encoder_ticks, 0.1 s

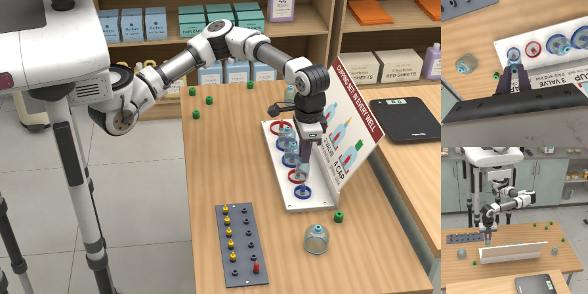R joints -21 107 83 97 72 94 115, 681 -255 145, 0 0 -100, 22 98 0, 15. Torso joints 539. Base. Camera 163 -1193 991, 24 76 -61, 95 -31 -2
1812,3270,2996,3150,2866,3121,3356,15,539,0,0,2048

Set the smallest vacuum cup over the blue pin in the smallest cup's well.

1821,3260,3008,3147,2879,3109,3354,11,539,0,0,2048
